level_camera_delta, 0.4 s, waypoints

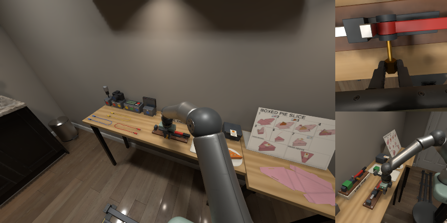R -2 638 540, 0 100 0, 94 0 -35, 21. Camera 688, 0 60 80, 100 0 0

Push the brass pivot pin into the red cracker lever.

R508500521500500500489
